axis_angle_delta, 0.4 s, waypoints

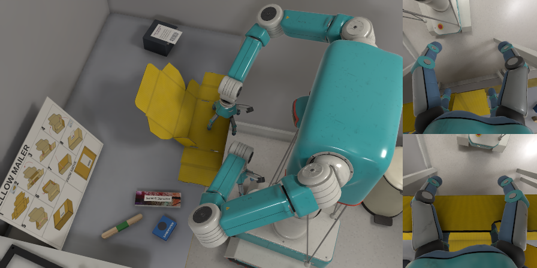R 399 -79 811, 4 1 -100, 59 80 3, 123, tips 0 -68 123, 68 0 123, 0 69 123, -68 0 123. L 273 170 823, 0 4 -100, -63 78 3, 123, tips 0 68 123, 68 0 123, 0 -68 123, -68 0 123. Base. Camera 168 848 2283, 17 -49 -86, -93 -36 2

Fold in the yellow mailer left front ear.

right position: 0.0 -0.2 -1.0; rotation: -0.16 0.99 0.05 2.2; gripper: 10.8; thumb: 0.0 -0.1 0.0; middle: 0.0 -0.6 0.3; ring: 1.2 0.0 0.4
left position: 4.6 -0.1 -0.1; rotation: 0.08 0.10 -0.99 5.4; gripper: 12.3; thumb: 0.0 0.0 -0.1; index: 0.1 0.0 0.0; middle: 0.0 0.0 0.0; ring: 0.0 0.0 -0.1
base: 0.0 0.0 0.0
